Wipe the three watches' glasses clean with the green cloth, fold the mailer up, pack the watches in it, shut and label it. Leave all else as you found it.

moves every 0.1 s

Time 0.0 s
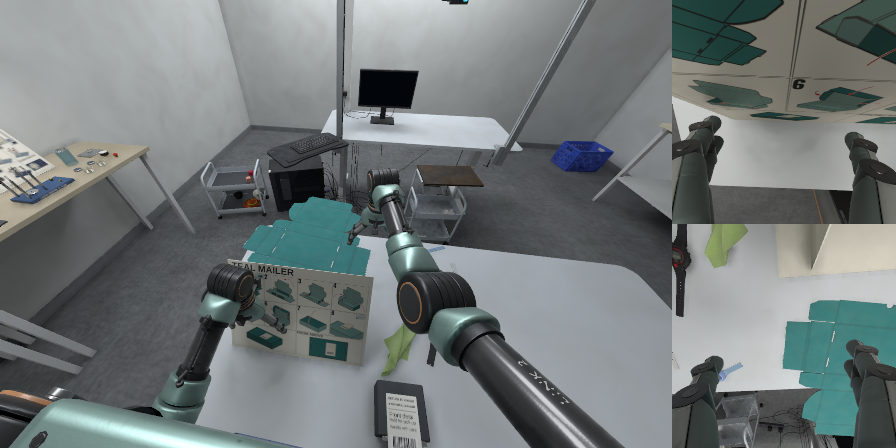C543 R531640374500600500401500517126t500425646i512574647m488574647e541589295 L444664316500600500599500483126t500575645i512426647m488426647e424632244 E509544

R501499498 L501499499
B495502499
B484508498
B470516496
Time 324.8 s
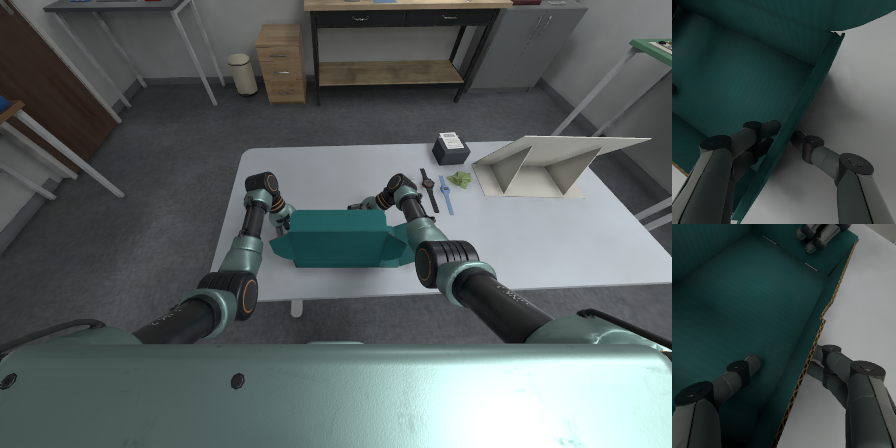C556 R516678364437577491453471583045t500467645i512528647m488531647e556607295 L467674349533592477413520455012t500515644i512489643m488483647e445617283 E500557

Rt500496502i500501500 L502497499489486505500t500503500i500495501m500499499
Rt500496502 L502497498490487505500t500508501i500492502m500495499
Rt500496502 L501497498491488506500m500496498
L501497499492488507500t500511501i500491502m500493499
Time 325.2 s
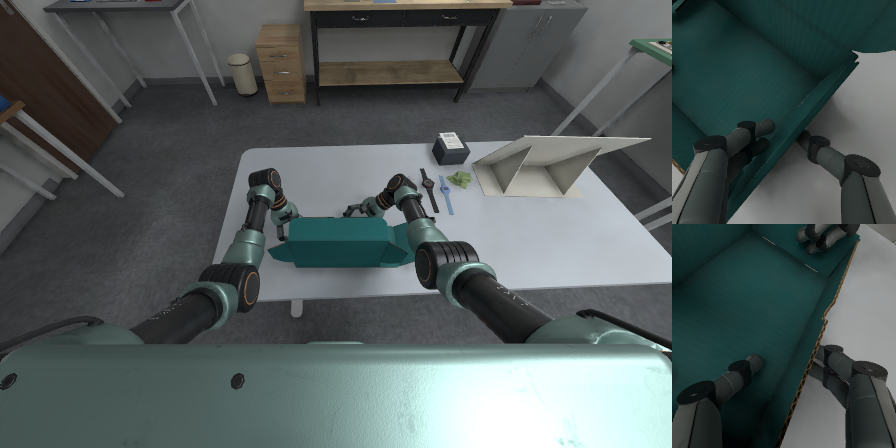C556 R516678364437577491453471583044t500469645i512530647m488531647e556607294 L467673349530591471422506438027t500523645i512482645m488476647e446615286 E500557

L501497499492489507500t500507500i500493501
L500498499493490507500t500506500i500492501m500494499
Rt500495501 L500498500494491507500i500493501m500495499
L500497500494491508500t500503501i500494501m500495499
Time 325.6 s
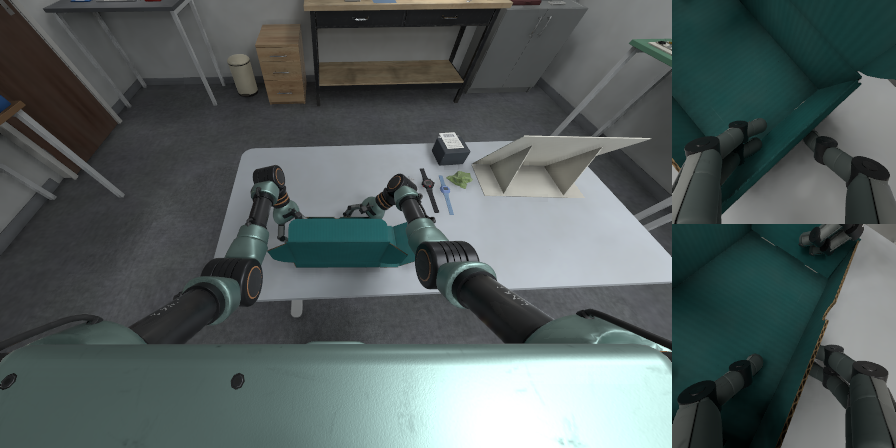C556 R516678364437577491453471583044t500469645i512531647m488531647e555607295 L468672348525591466431492428042t500530645i512473647m488468646e448613289 E500557

L500497499495492507500t500505500i500493500m500494499
L500497499496493507500
L501497499497494506500t500504500i500495500m500496500
L501497499496495506500t500503500i500496500
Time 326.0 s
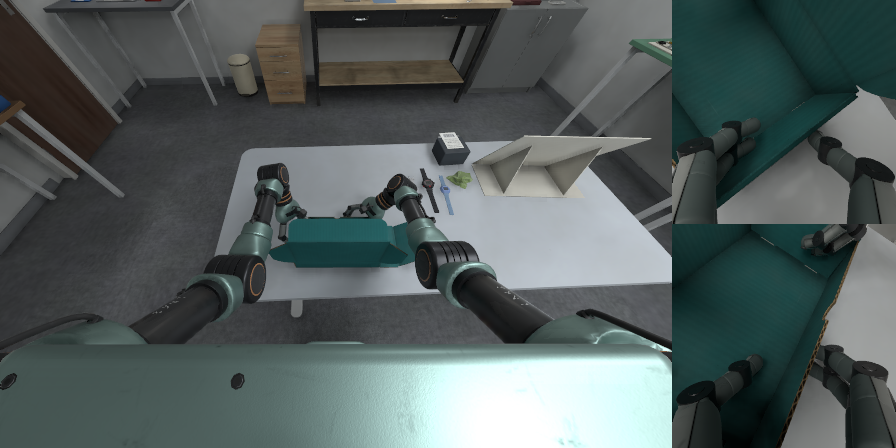C556 R516678364437577491453471583044t500469645i512531647m488531647e555607295 L468671347520591463440482422054t500535645i512467647m488461646e449611290 E500557

L500497499494496506500t500505500i500495500m500497500
L500497499493496506500m500498500
L500497499493496506500t500505500i500495500m500497500
L500497499494496506500
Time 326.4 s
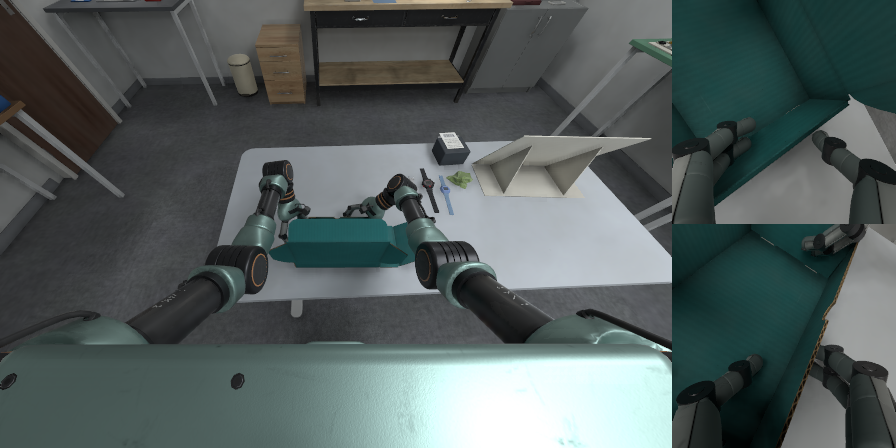C556 R516678364437577491453471583044t500469645i512531647m488531647e555607294 L468670347515588456446470421064t500540645i512462647m488456646e451608294 E500557

L500496499494496506500t500505500i500495500m500498501
Rt500496502 L501497499495496506500
L502496499495496507500t500503500i500496500m500500501
L503497499495493509500t500502500m500502500
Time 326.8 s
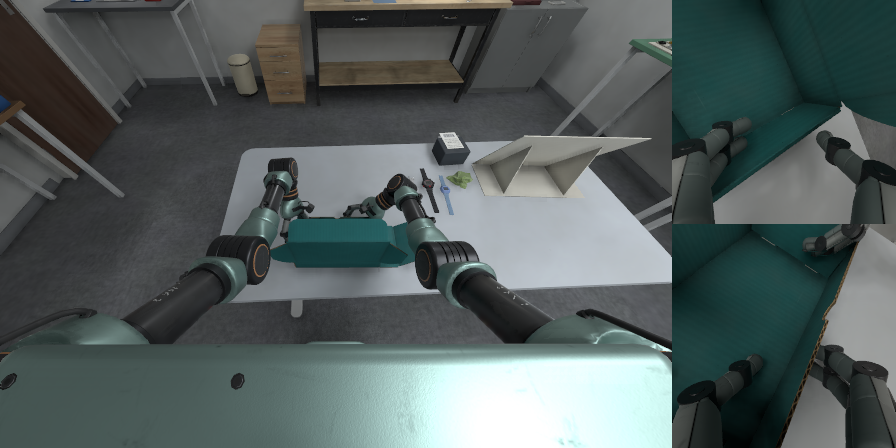C556 R516678364437577491453471583044t500469645i512531647m488531647e555607294 L468668346509586450454459421072t500544645i512457647m488452647e452604297 E500557

L505497500496491512500t500499500i500501500m500504500
L507498500499488513500t500499500i500501500
L507499500501488512500
L504500500502492507500m500505500
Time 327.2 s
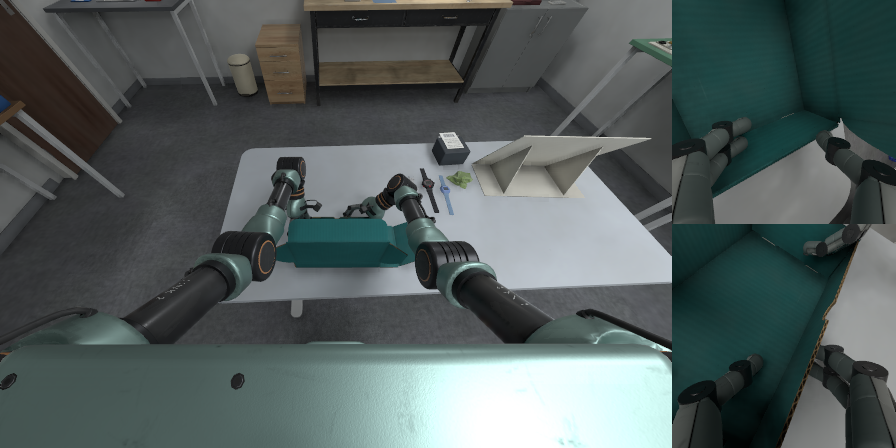C556 R516678364437577491453471583044t500469646i512531647m488531647e555607294 L471668346503586450474452416071t500543645i512458647m488453647e456602298 E500557

L501500500501497503500t500496500i500503500m500503500
Rt500495501 Lt500492500i500506500m500506500
Lt500488499i500509499m500509500
Lt500503500i500498500m500505500
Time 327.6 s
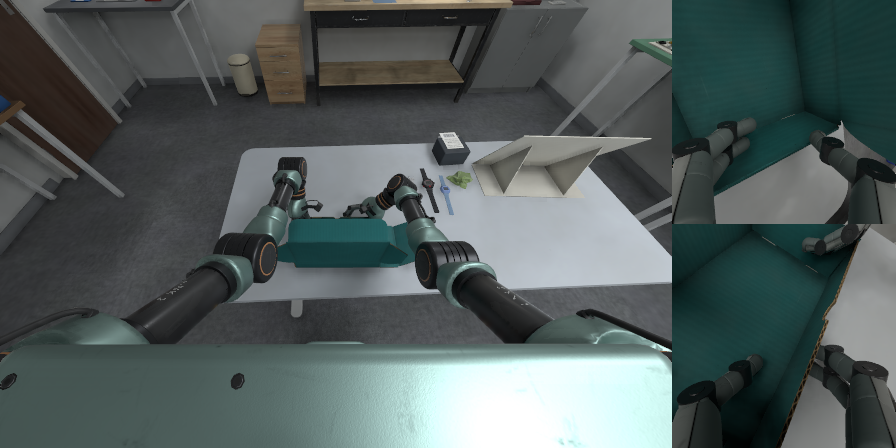C556 R516678364437577491453471583044t500469645i512531647m488531647e555607294 L471668346503587451475453415060t500536645i512463646m488455647e456602298 E500557

L499501500m500504500
L498501500499499501500m500504500
L497501500
L497502500
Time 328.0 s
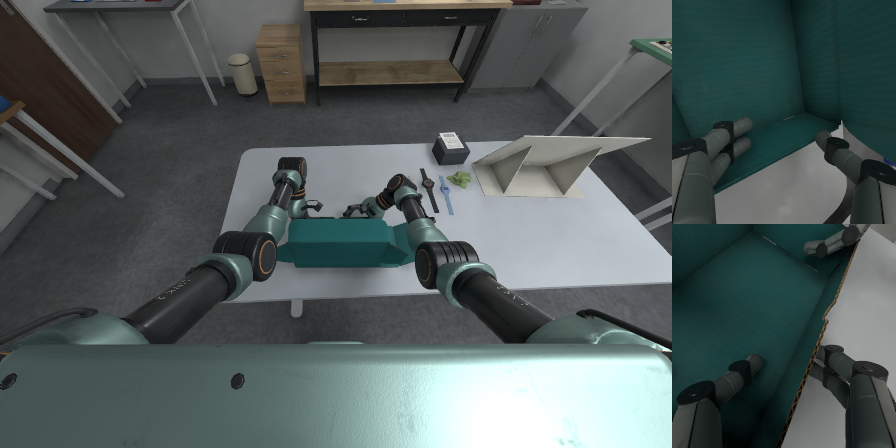C556 R516678364437577491453471583044t500469645i512531647m488531647e555607294 L471668346502587450476452416068t500542645i512459647m488456647e456602298 E500557

L498504500500499500500t500501500
L499505500501499500500m500505500
L499506500502500500500
L499507499502500500500
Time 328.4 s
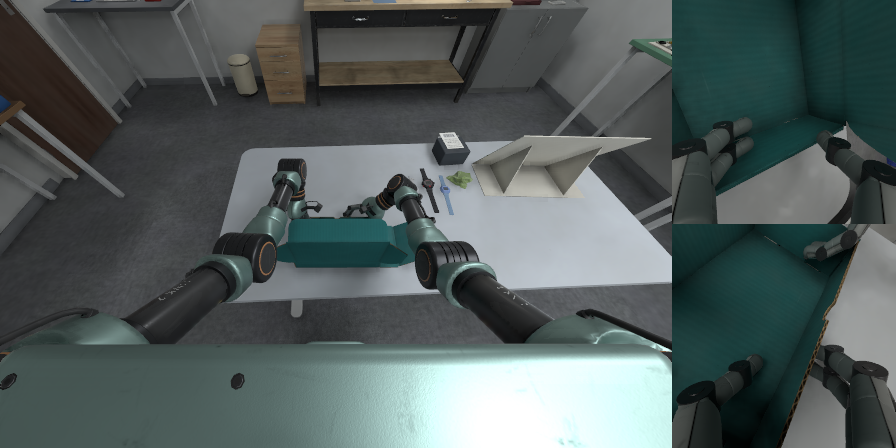C556 R516678364437577491453471583044t500469645i512531647m488531647e555607295 L470669346502588452477454415068t500544645i512458647m488460647e456602298 E500557

L499506499
Lm500501500
Lt500497501m500500499
Lm500499500
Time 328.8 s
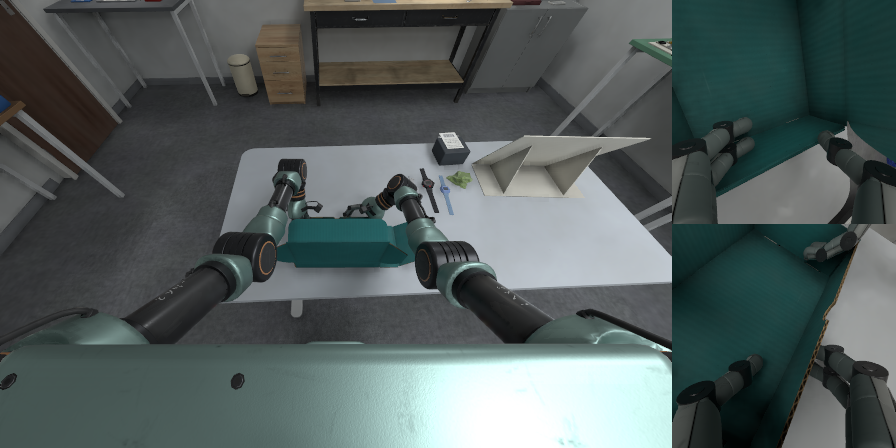C556 R516678364437577491453471583044t500469645i512531647m488531647e555607295 L470670346502588452477453415069t500545645i512458647m488460646e456602298 E500557

hold
Rt500495502 L498506498t500496501m500499500
L498507498502500499500m500499500
L498508498m500498500
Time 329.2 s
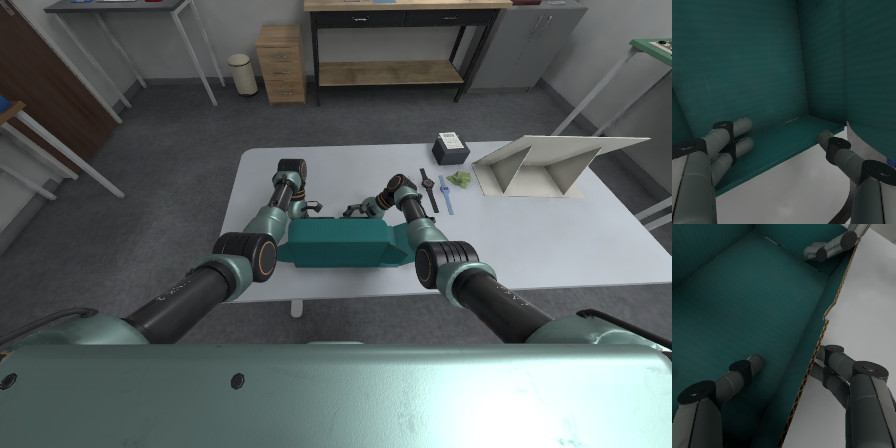C556 R516678364437577491453471583044t500469645i512531647m488531647e555607295 L470669346503588452477454414069t500545646i512458647m488459646e456602298 E500557

L498509498503500500500
L498510498t500496500
L498511498503500500500t500495500
hold
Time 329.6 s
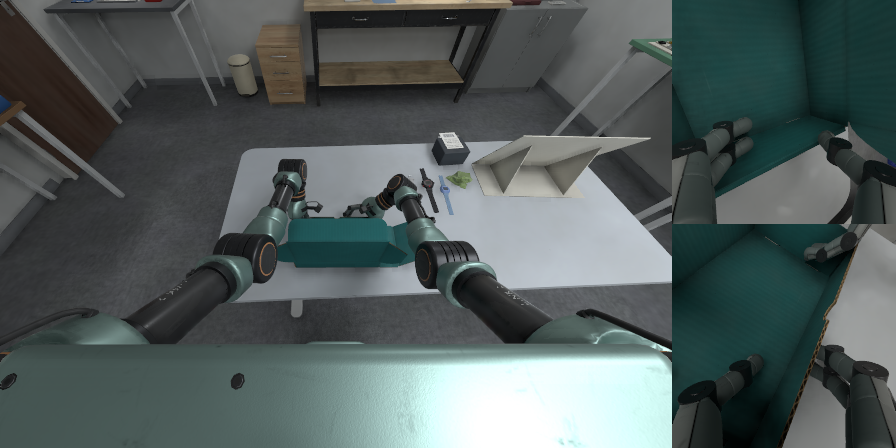C556 R516678364437577491453471583044t500469645i512531647m488531647e555607295 L470670347502588453478454414070t500545645i512458647m488459646e456603298 E500557

L498510497503500499500t500494501m500498500
Ri500497500 Lt500493501
Ri500497499 Lm500497500
Rt500494501 Lt500493501
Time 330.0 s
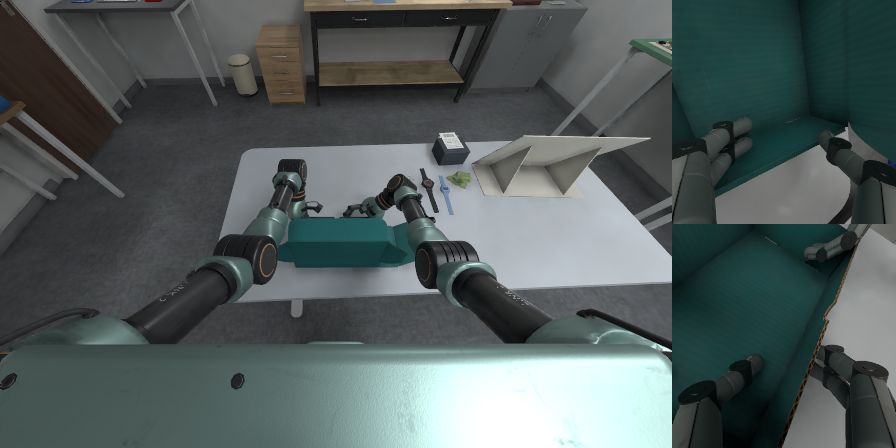C556 R516678364437577491453471583044t500469645i512531647m488531647e555607295 L470670347502588453478454414070t500545645i512458647m488458646e456603298 E500557

Lt500493501m500498501
L498511498502499499500
L498512497t500492501
Ri500497500 L497513497503498500500
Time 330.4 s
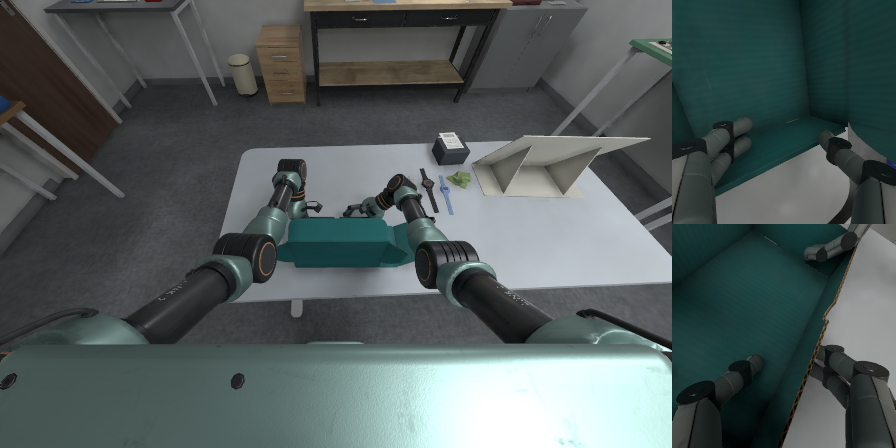C556 R516678364437577491453471583044t500469645i512531646m488531647e555607295 L470670347502588452479454414071t500545645i512458647m488457647e456603298 E500557

Rt500494502 Lt500494501i500502500m500501500
L498513496t500492500i500505500m500504499
L499513496503501499500t500488499i500507499m500507499
L499513496503502498500i500506499m500508499
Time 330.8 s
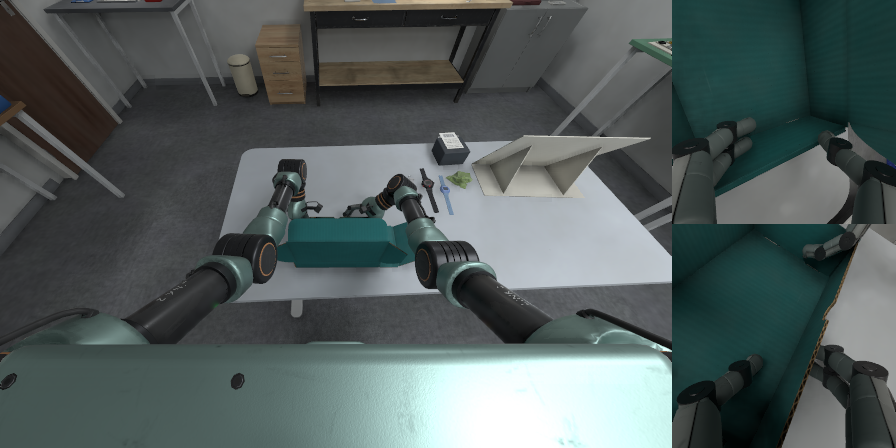C556 R516678364437577491453471583044t500469645i512531647m488531647e555607295 L470670347502588453479454414068t500545645i512462646m488458647e456603298 E500557

L500513496503502498500t500489500i500502500m500506500
Lt500492501i500498501m500503500
Lt500494501i500496501m500500501
Lt500495501m500499500
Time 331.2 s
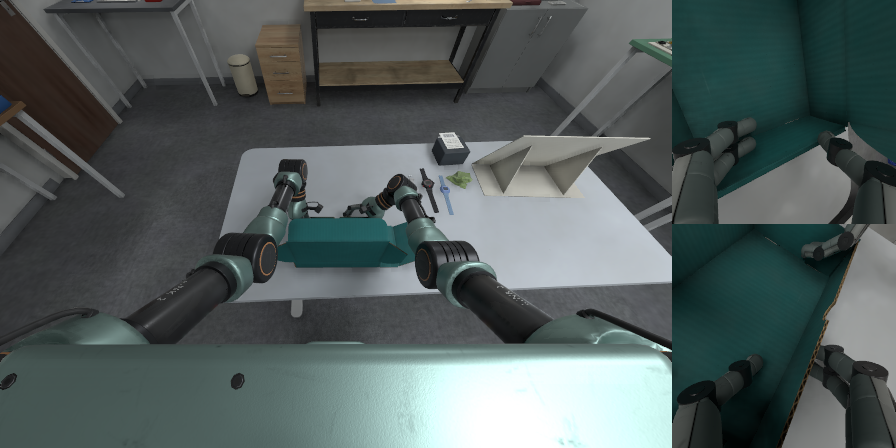C556 R516678364437577491453471583044t500469645i512531647m488531647e555607295 L471670346502588452477454414066t500545645i512462647m488462647e456602298 E500557

Lt500495501i500497500m500498500
L499512497t500496501
L499510497502501498500i500498500m500498500
L500508497501503497500t500496501m500498500
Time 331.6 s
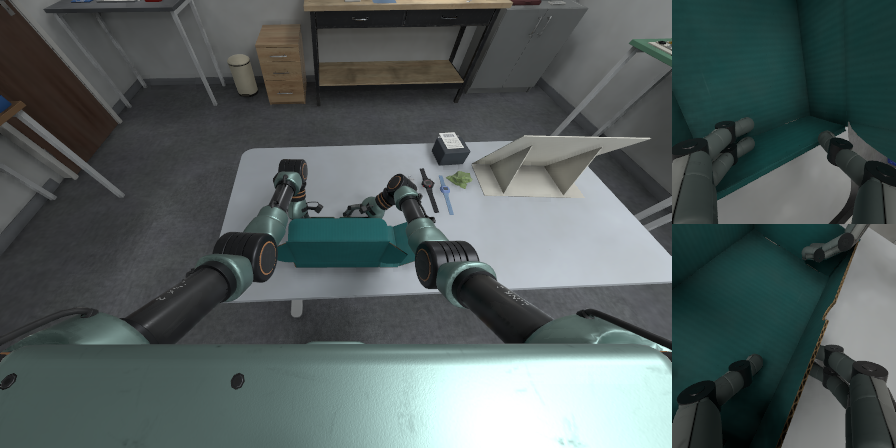C556 R516678364437577491453471583044t500469645i512530647m488531647e555607295 L471670346502588452476454415068t500545645i512460647m488461647e456602298 E500557

L500505498501503497500
L500503499501503497500t500498501i500498500m500498500
L500500499500503497500t500498501
L500498499
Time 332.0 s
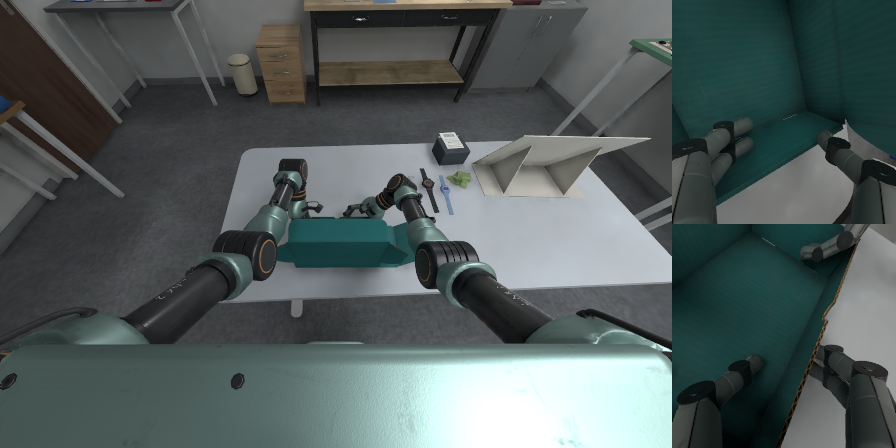C556 R516678364437577491453471583044t500469645i512530647m488531647e555607295 L471669346503587450471453417068t500543645i512459647m488458647e456601299 E500557

L500497500500501499500m500499500
L500496500499501499500t500499500
L500496501
Lt500501500
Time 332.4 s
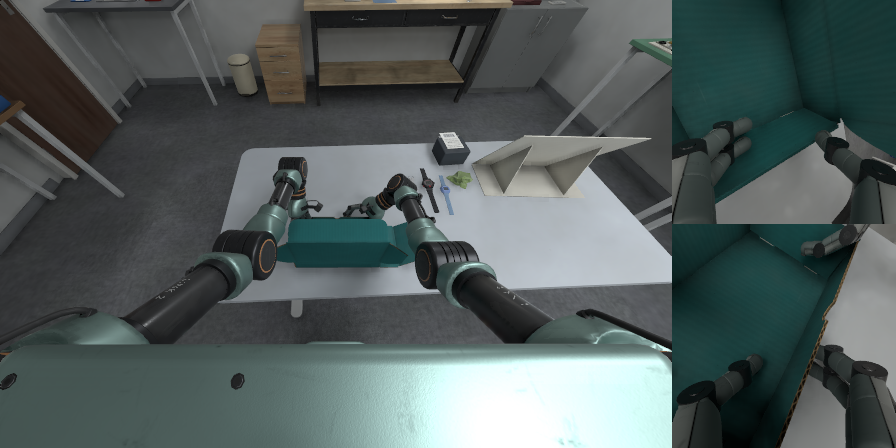C556 R516678364437577491453471583045t500469645i512530647m488531647e555607294 L471668346503586449470452417068t500542646i512458647m488457647e456601299 E500557

Lt500501500
hold
Rt500495501 Lm500501500
L499500500500498501500
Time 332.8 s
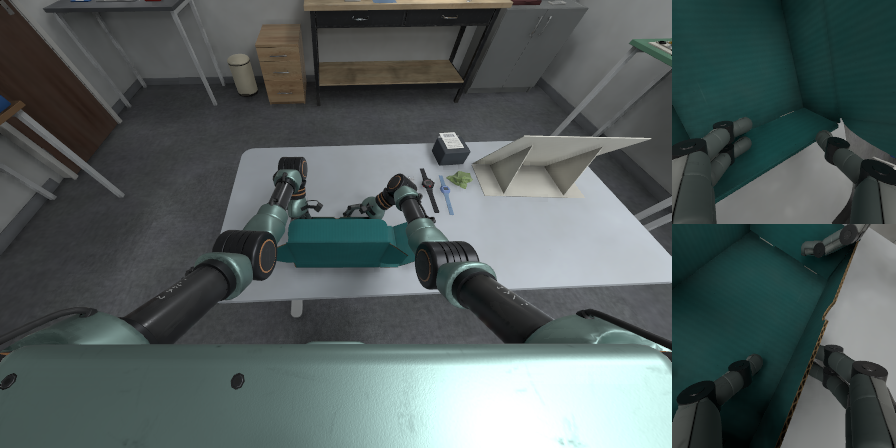C556 R516678364437577491453471583044t500469645i512530647m488531647e555607294 L471668346503586449469453417069t500543646i512458647m488457647e456601299 E500557

Ri500498500 L498501500499497502500m500502500
L498501501499496503500
L498501501499495503500
Rt500496502 L498500501499495503500
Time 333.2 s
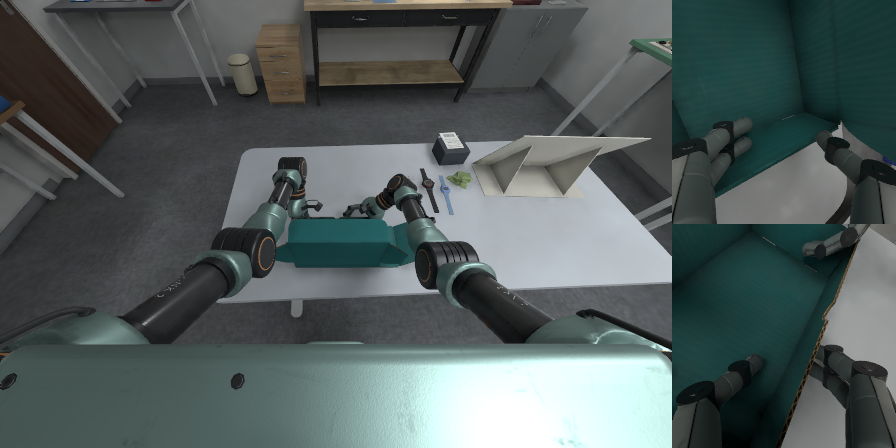C556 R516678364437577491453471583045t500469645i512530647m488531647e555607294 L471668346503586448476451416069t500543646i512458647m488457647e456600300 E500557

L497500500499495503500
L498500500499497502500m500503500
L498500500
Ri500498499
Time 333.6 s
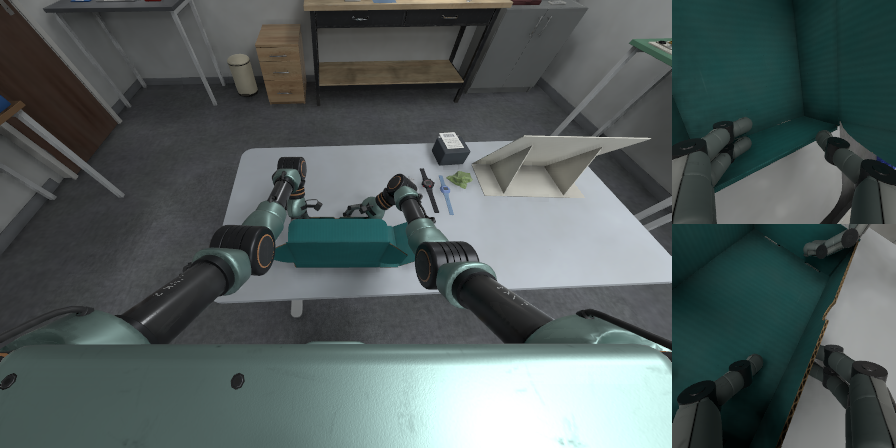C556 R516678364437577491453471583044t500469645i512530647m488531647e555607294 L470668346503585448480449416069t500543646i512458647m488457647e455599300 E500557

Lm500503499
Lt500497500i500503500m500505500
L499500499t500493499i500505499
L499500499500501500500t500483498i500513499m500513499
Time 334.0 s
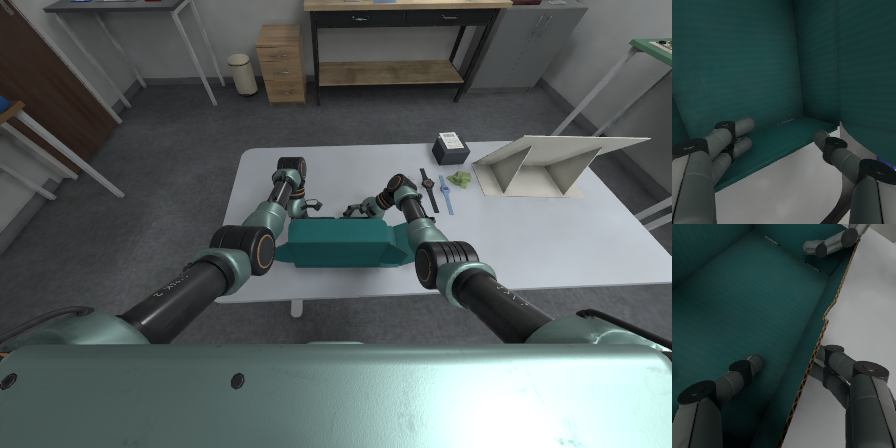C556 R516678364437577491453471583044t500469645i512531646m488531647e555607294 L470668346503585448479449416062t500538645i512462646m488457647e455600300 E500557

L498501498t500474494i500520497m500522497
Ri500498500 L498501497501502499500t500505501i500497501m500503500
L498504497502501499500t500512501i500491501
Rt500495501 L498508497503501500500t500516502m500495500
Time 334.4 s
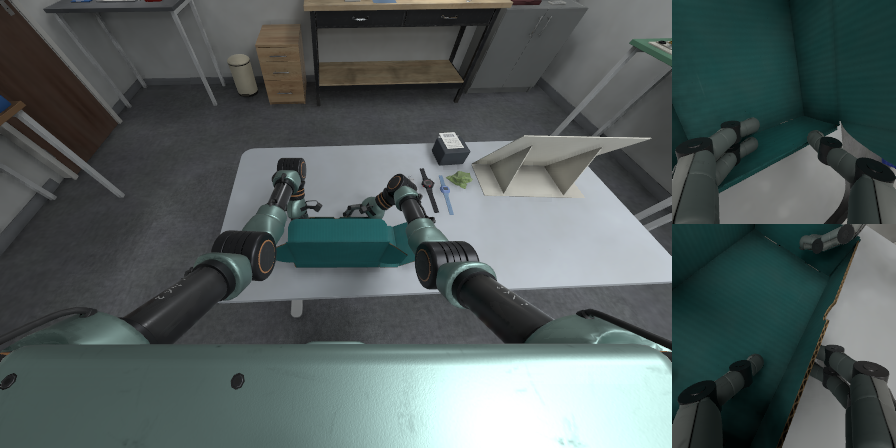C556 R516678364437577491453471583044t500469645i512531647m488531647e555607295 L470668345503586449477451416052t500534645i512466647m488464646e455602299 E500557

L498510497504500500500t500512501i500495500m500496500
Ri500497500 L497511497504501500500t500509501m500496500
L496512496504501500500
L496514495504501500500m500496500
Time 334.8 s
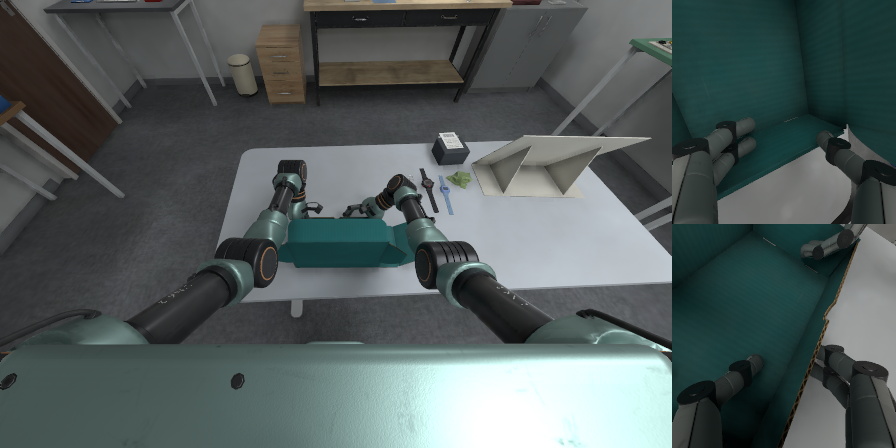C556 R515678364437577491453471583044t500469645i512531647m488531647e555607295 L471670346503589454476455414065t500544645i512461647m488462646e456604296 E500557

Rt500494502 L495514494t500502501m500498500
Lt500495501i500503500m500503500
Lt500489500i500507499m500507500
Lt500485499i500510499m500511499
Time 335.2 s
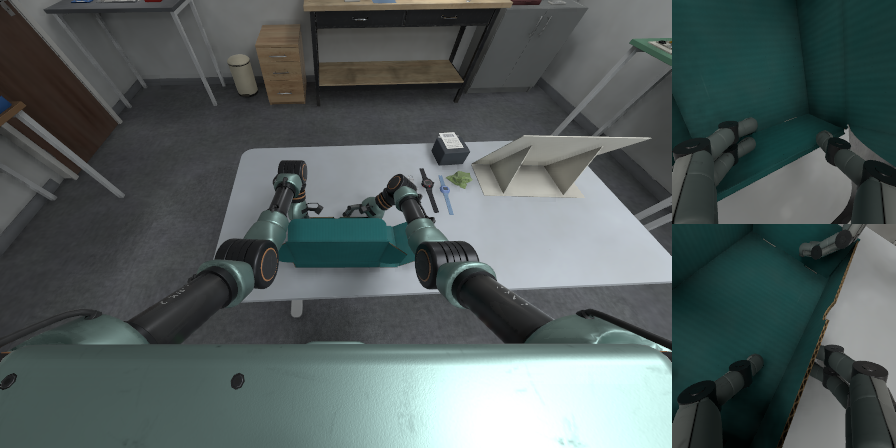C556 R515678364437577491453471583044t500469645i512531647m488531647e555607295 L471670346502588453477455414062t500543644i512466646m488462646e456605296 E500557

Lt500487499i500506499m500508499
Ri500497499 L496510496501500499500t500490500i500501500m500505499
L496507498498500499500t500492501i500496501m500503500
L496503500497500499500t500494501i500495501m500502500
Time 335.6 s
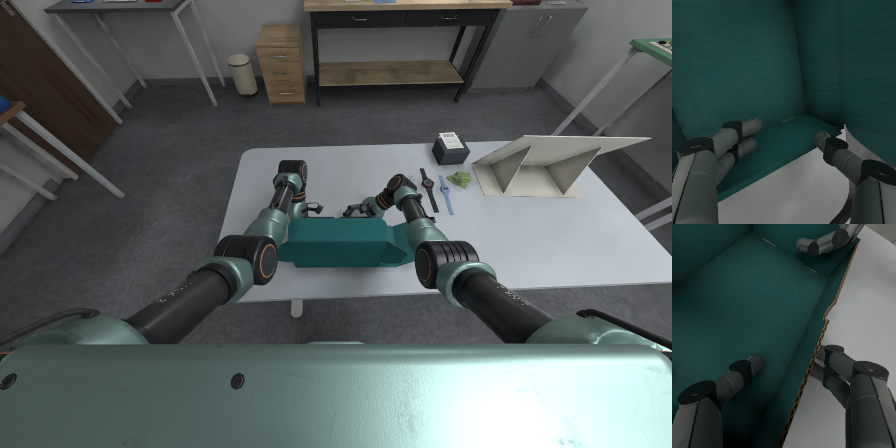C556 R516678364437577491453471583044t500469645i512531647m488531647e555607295 L471670345502587450476452416058t500540645i512467646m488463646e456603297 E500557

Ri500496499 L496500501496500500500t500496500i500495500m500501500
Rt500494501 L496497501496500500500t500497500i500501500m500505500
L496496502496499500500t500499500i500497500m500500501
Rt500494501i500497500 L495497501
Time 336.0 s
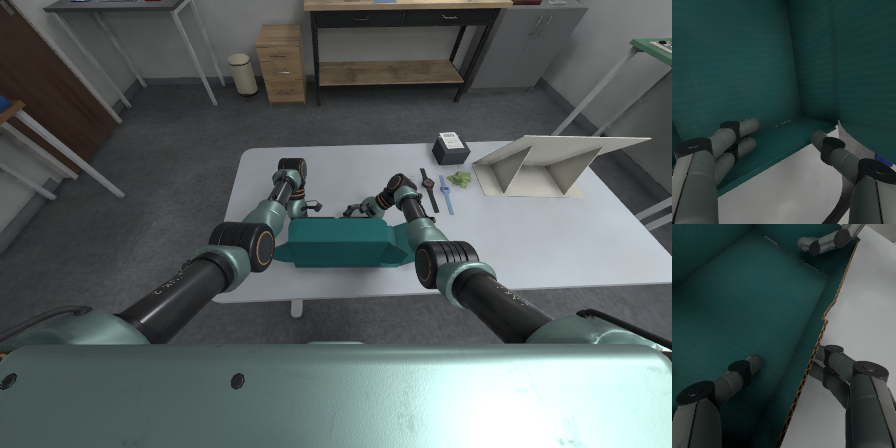C556 R516678364437577491453471583045t500468645i512530646m488531647e555607294 L470668345503583445477447418057t500537645i512465646m488461647e455598301 E500557

L496498501499499500500
Lt500503500i500497500m500500499
L497500501500499501500
Rt500495502
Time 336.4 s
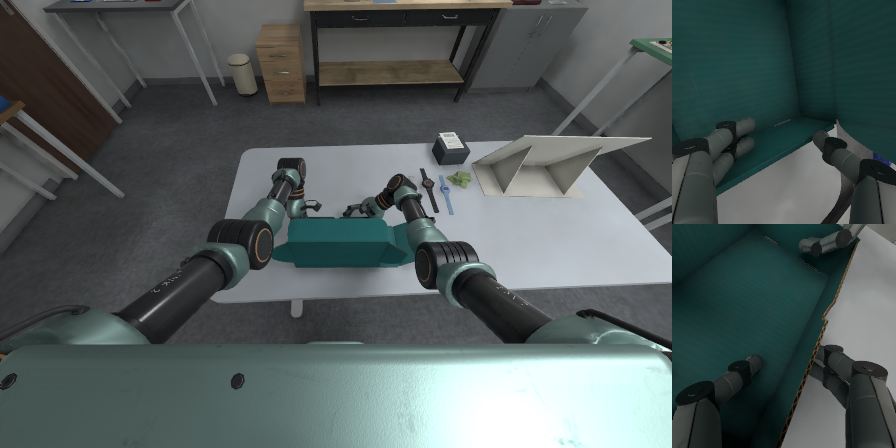C556 R516678364437577491453471583045t500468645i512530647m488531647e555607294 L470668345503583444477446419062t500540645i512462646m488460647e455597302 E500557

hold
L497500501
L497501501502500500500m500501500
L496503500503500500500
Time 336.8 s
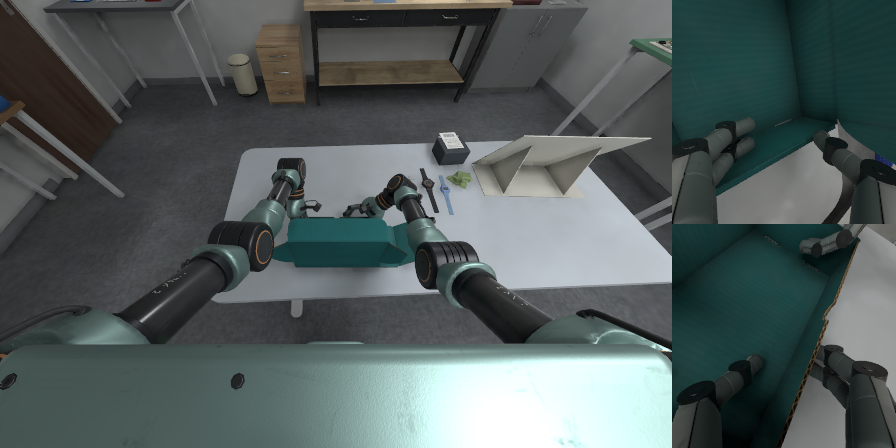C556 R516678364437577491453471583044t500469645i512530647m488531647e555607294 L470669345503584445477447418062t500540645i512461646m488460647e455598302 E500557

L497504500503500500500m500501500
L497505500503500500500
L497506499503500500500
L497507498503500501500t500499501
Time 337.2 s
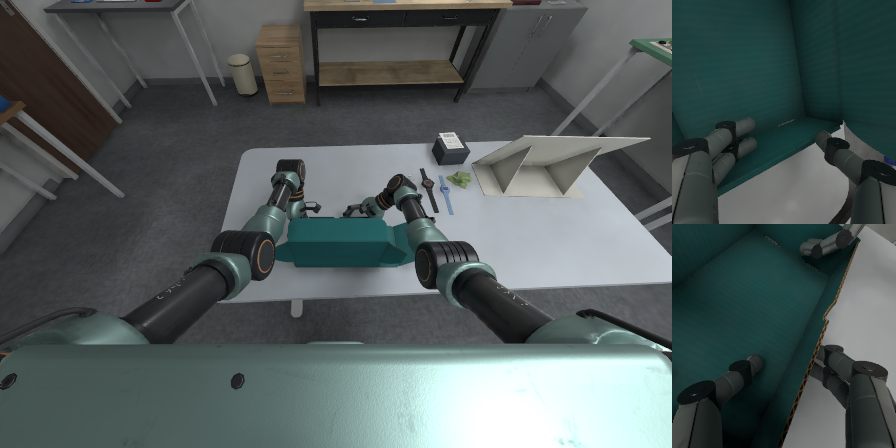C556 R516678364437577491453471583044t500469645i512531647m488531647e555607295 L470670345503586449475451416063t500542645i512461646m488463646e455602299 E500557

L497508498503500501500t500498501
L497510497t500497501m500498500
Ri500497499 L497510497502500500500t500496501
Lm500497500
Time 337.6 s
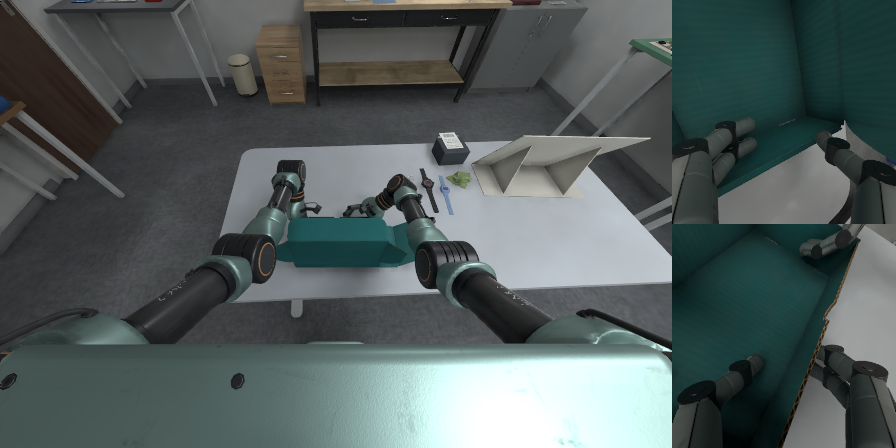C556 R515678364437577491453471583044t500469645i512531647m488531647e555607295 L469670345502587451475453416064t500542645i512461646m488463646e455603298 E500557

Lt500495501
Lm500497500
Lm500497500
L497511497t500494502m500497500
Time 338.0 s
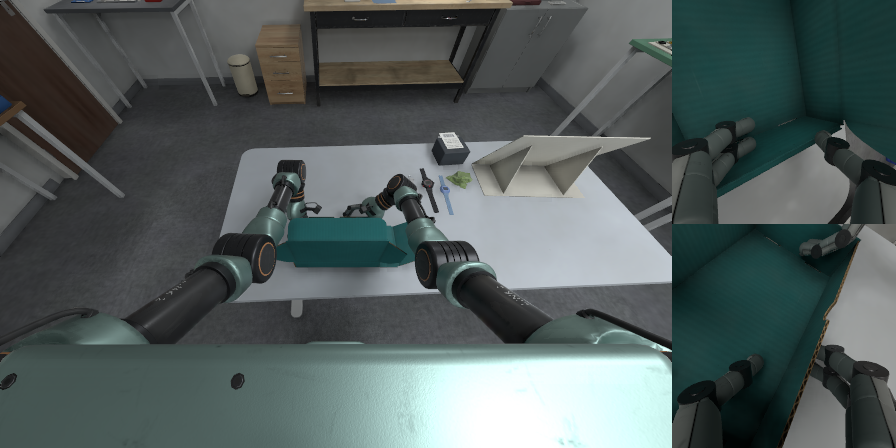C556 R515678364437577491453471583044t500469645i512531646m488531647e555607295 L470670345502587450475452416063t500542645i512461646m488462646e455603298 E500557

L497512497503499499500m500497500
L497513497m500496500
Rt500493502 L497514496504500500500t500493501
L497515495
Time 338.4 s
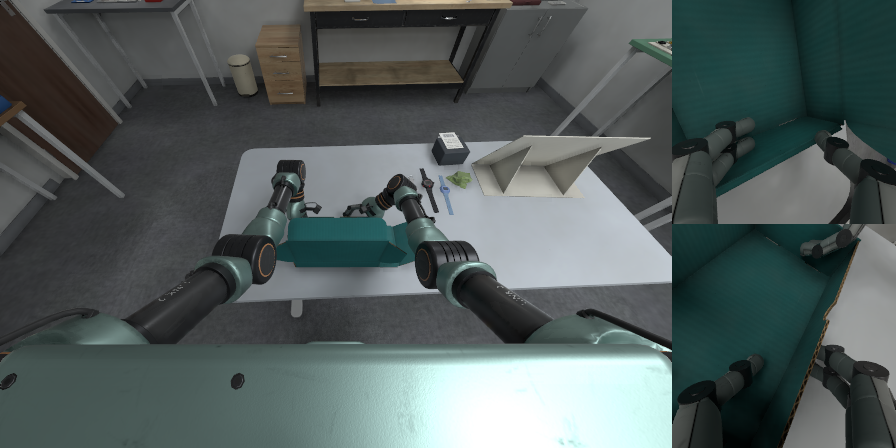C556 R515678364437577491453471583044t500469645i512531646m488531647e555607295 L469670346502587451475453415064t500542646i512461646m488460646e455603298 E500557

Ri500496500 L497516495
L497517495t500492501
Lm500499501
Rt500493501
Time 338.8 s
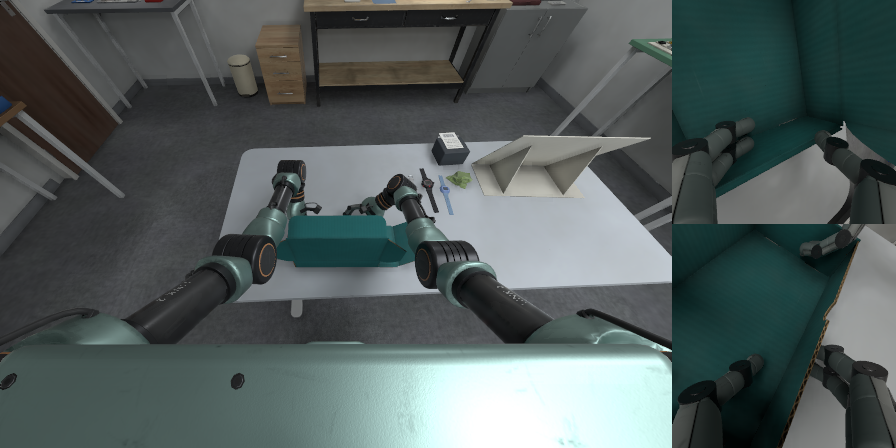C556 R515678365437577491453471583044t500469645i512531647m488531647e555607295 L469670346502587451476453415064t500542646i512461646m488460647e455603298 E500557

Ri500496499 Lt500491501
L497516495
L498514495503501498500
L499511496502503497500t500490501
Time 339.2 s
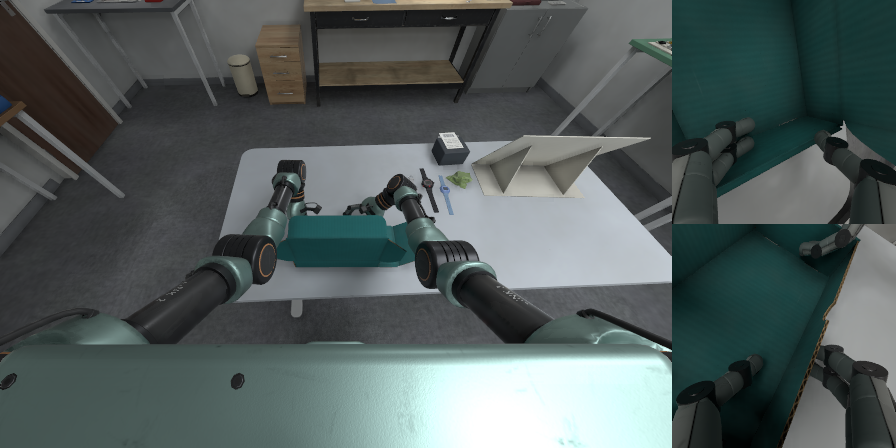C556 R515678365437577492453471583044t500469645i512531647m488531647e555607295 L469670345502587451475453415064t500542646i512461646m488460647e455603298 E500557

L500508497501504496500m500500499
L501506498500504496500m500501499
L501503499500503497500
L502500500499503498500m500501500
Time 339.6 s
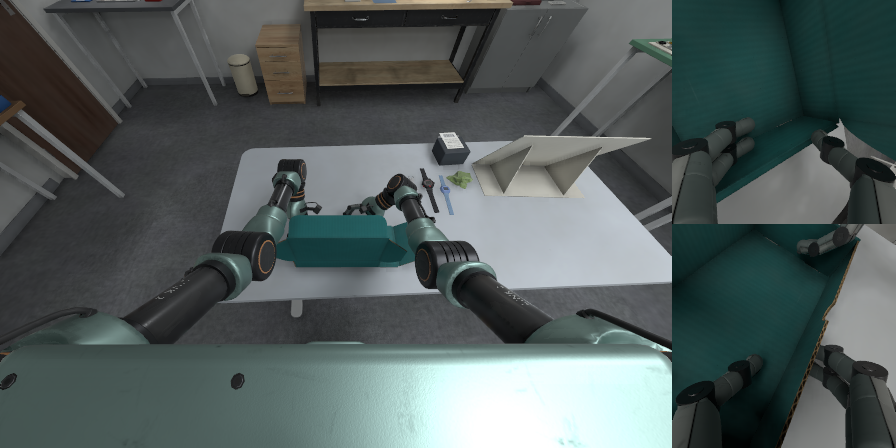C556 R516678364437577491453471583045t500468645i512530646m488531647e555607295 L470669345502585448469451418060t500538647i512461646m488460646e456602299 E500557

L502499501499502498500t500494499
Rt500494502
L501500501501501499500t500497499
Lt500499499
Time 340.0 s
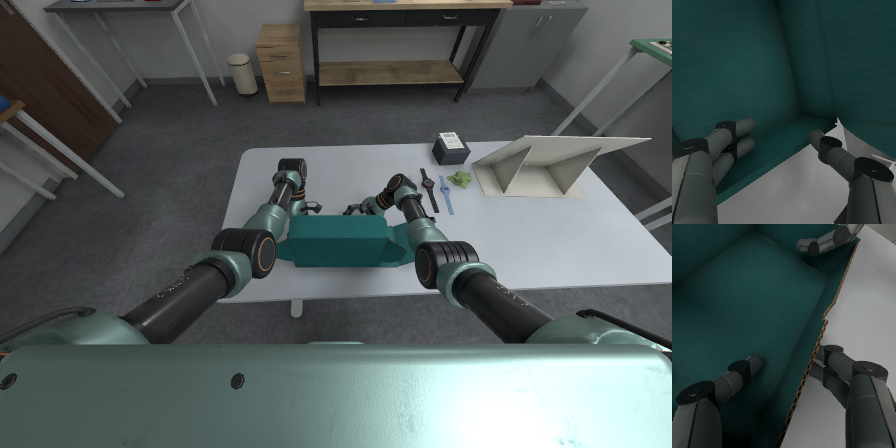C556 R516678364437577491453471583045t500468645i512530646m488531647e556607294 L471669345503585447467451419057t500535646i512461646m488461646e456601299 E500557

hold
R500500500500500500500 L500500500500500500500t500501499
Lt500502500
Lt500502500
